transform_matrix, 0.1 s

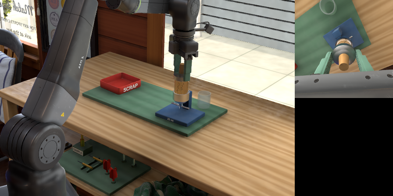R 611 198 168, 0 0 -100, -6 -100 0, 53. Base. Camera -195 -1047 754, 44 80 -41, 88 -47 1
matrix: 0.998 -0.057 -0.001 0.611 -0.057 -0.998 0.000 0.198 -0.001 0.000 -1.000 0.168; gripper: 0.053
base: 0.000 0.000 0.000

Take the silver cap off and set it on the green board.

matrix: 0.971 0.237 0.006 0.611 0.237 -0.972 -0.004 0.198 0.005 0.005 -1.000 0.171; gripper: 0.043
